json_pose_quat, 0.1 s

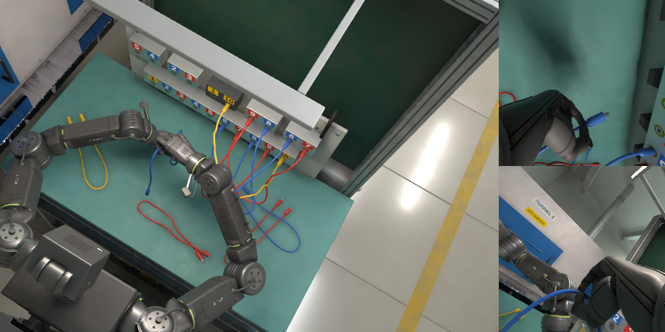R 508 56 316, 10 73 -68, 15 66 73, 0, tips 15 31 90, 16 44 92, 5 38 53, -8 36 47, -18 35 43. L 616 58 138, 56 -78 -27, 23 -16 96, 0, tips 15 -31 91, 16 -45 92, 5 -38 53, -8 -35 47, -18 -35 43. Base. Camera 16 -312 1710, 38 8 -92, 49 -86 13
{"right": {"position": [0.508, 0.056, 0.316], "rotation": [0.019, 0.089, 0.912, 0.400], "gripper": 0.000, "thumb": [0.015, 0.031, 0.090], "index": [0.016, 0.044, 0.092], "middle": [0.005, 0.038, 0.053], "ring": [-0.008, 0.036, 0.047], "little": [-0.018, 0.035, 0.043]}, "left": {"position": [0.616, 0.058, 0.138], "rotation": [0.583, 0.746, 0.281, 0.158], "gripper": 0.000, "thumb": [0.015, -0.031, 0.091], "index": [0.016, -0.045, 0.092], "middle": [0.005, -0.038, 0.053], "ring": [-0.008, -0.035, 0.047], "little": [-0.018, -0.035, 0.043]}, "base": [0.000, 0.000, 0.000]}

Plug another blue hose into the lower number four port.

{"right": {"position": [0.525, 0.061, 0.292], "rotation": [0.019, 0.090, 0.912, 0.399], "thumb": [0.017, 0.046, 0.081], "index": [0.019, 0.030, 0.082], "ring": [-0.009, 0.036, 0.047]}, "left": {"position": [0.670, 0.061, 0.133], "rotation": [0.575, 0.759, 0.209, 0.223], "thumb": [0.018, -0.054, 0.075], "index": [0.021, -0.024, 0.074], "little": [-0.018, -0.034, 0.043]}}
